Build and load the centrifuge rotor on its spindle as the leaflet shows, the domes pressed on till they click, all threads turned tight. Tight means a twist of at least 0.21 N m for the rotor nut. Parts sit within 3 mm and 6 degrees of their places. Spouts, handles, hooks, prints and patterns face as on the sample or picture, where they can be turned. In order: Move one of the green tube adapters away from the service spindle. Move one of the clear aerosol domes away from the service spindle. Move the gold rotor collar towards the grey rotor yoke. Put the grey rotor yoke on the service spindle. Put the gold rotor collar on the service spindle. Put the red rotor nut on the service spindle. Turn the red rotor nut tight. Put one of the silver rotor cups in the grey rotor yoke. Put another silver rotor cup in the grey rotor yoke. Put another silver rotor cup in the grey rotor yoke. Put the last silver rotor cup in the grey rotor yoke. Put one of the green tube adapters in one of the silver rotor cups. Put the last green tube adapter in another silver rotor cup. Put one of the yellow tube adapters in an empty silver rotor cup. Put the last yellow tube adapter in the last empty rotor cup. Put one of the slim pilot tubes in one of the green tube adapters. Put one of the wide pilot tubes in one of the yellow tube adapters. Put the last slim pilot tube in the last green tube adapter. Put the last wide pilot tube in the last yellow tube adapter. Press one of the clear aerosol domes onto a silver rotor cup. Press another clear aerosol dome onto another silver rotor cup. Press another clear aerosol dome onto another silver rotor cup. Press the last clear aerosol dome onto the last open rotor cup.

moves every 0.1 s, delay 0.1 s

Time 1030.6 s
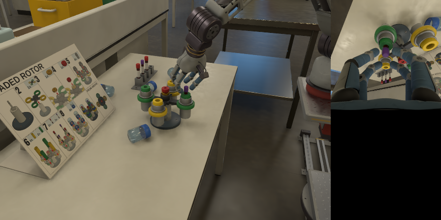C531 R516608470483593534410500456028t518478646i518522646m482519646r482481646e602501478

Rm500502500
R500499500
R500492500
R500483501t500499500i500501499m500502500r500498500
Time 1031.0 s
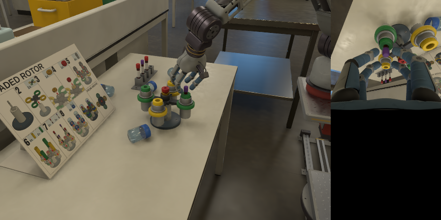C531 R516606470483593534410500456027t518478646i518521647m482521646r482479646e603500479

R497483509
R492489519
R487496533i500501500
R483500544
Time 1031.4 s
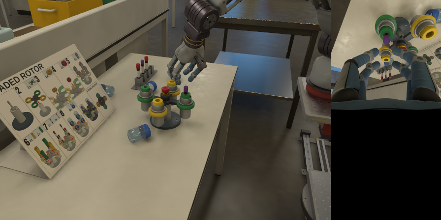C531 R513601478483593534410500456029t518477646i518522646m482523646r482477646e603499483

R480502549
R480502549
R480503550
R480504550
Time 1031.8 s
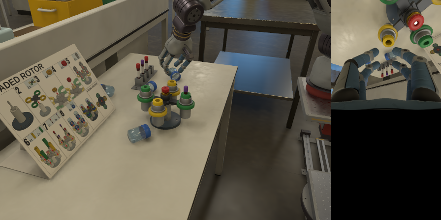C531 R506602497484593534410500456029t518477646i518523646m482523646r482477646e600500490

R480504550
R480503549
R480504549
R480505550
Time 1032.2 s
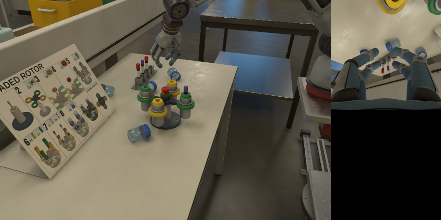C531 R496604522484593534410500456029t518477646i518523646m482523646r482477646e592506502

R480505550
R480505549
R480505549
R480505549
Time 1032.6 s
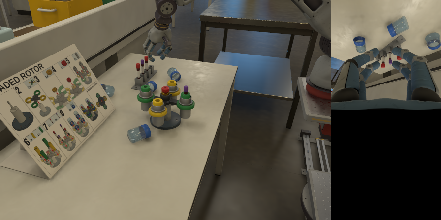C531 R488606544484593534410500456029t518477646i518523646m482523646r482477646e586513513

R480506549
R481507549
R481507549
R482507546
